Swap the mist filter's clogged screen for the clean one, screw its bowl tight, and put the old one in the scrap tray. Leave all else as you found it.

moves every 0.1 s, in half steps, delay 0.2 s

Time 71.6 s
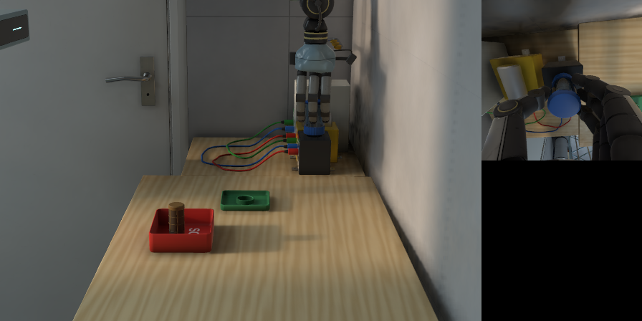C515 R545607752500600500477500403045t500468676i530526677m500537678r470528677e443483749

R494500500500594500500
R494500502502592499500e492512532
R494502500503594501500e487526549
R494502502501584502500e487534551
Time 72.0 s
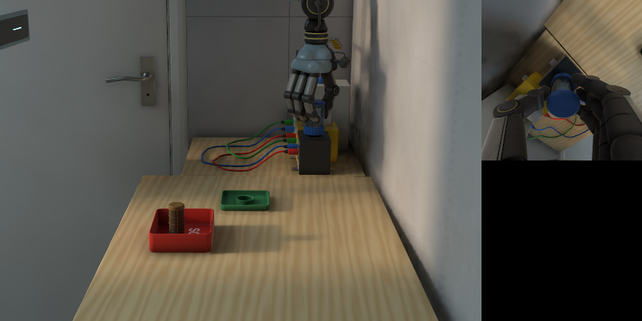C515 R545607752500600499421500439045t500467676i530526677m500535678r470528677e442485754

R497500503500566500500
R496500501500542500500
hold
hold
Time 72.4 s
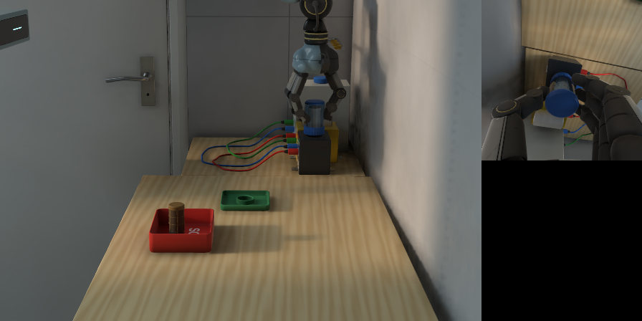C515 R545607751500600500400500492045t500465676i530526677m500534678r470528677e439490762

R495500504501500502500
hold
Rt500511498m500493498
Rt500505499m500496499
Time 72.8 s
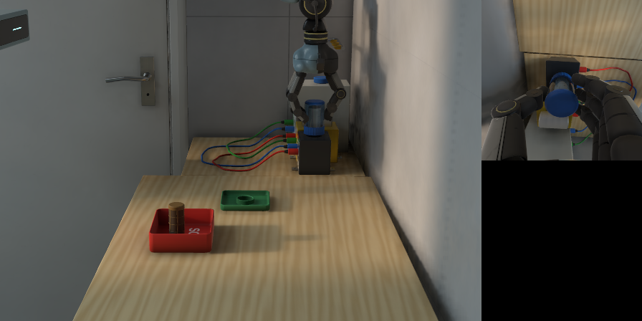C515 R545607751500600500400500501045t500465676i530526677m500533678r470528677e439490763

R497500503500496500500t500500499m500499500
R497500503500494500500t500499500i500501500m500501500r500501500
R497500503500494500500
R498500501501494502500t500499500i500502500m500502500r500502500
R497500499501494502500i500502500m500502500r500502500
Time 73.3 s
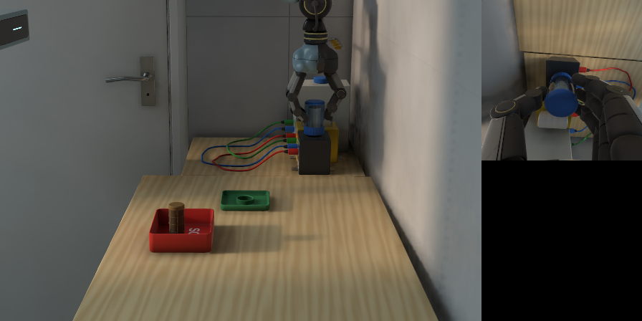C515 R545607752500600500400500499048t500463676i530526677m500534678r470528677e439490763

R499500498500486500500t500496500i500506500m500505500r500506500
R498500501500474500500t500493500i500512501m500507500r500510501
R500498500500454500500m500505500
R500498500500430500500t500497500m500502500r500506501
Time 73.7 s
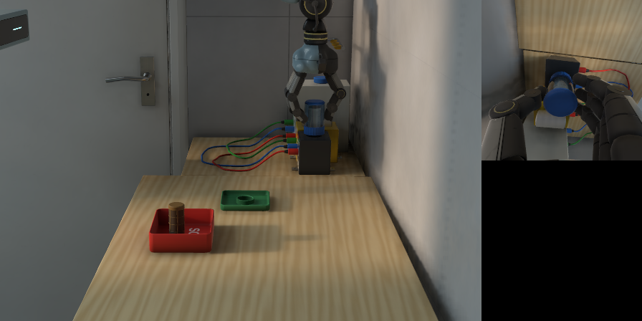C515 R544607752500600500400500493052t500461676i530529677m500536678r470531677e439490762

R500498500499414498500t500500499i500504500e506478475
R500500500502408499500i500502500
R499498498502408499500t500501500r500501500
R499498498500408500500
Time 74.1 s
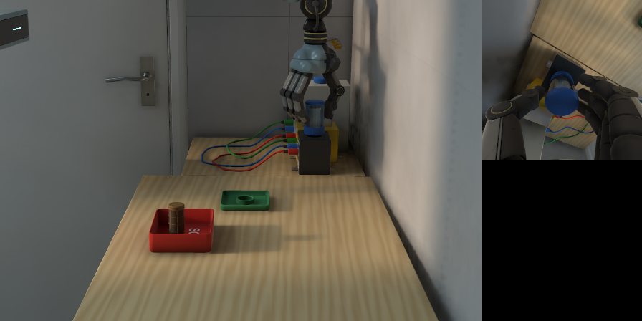C515 R544607752500600500413500450062t500456676i530539678m500541678r470539678e440488759

R498498501499408498500
R500500500500408500500
R502500499500406500500
R500500500500404500500
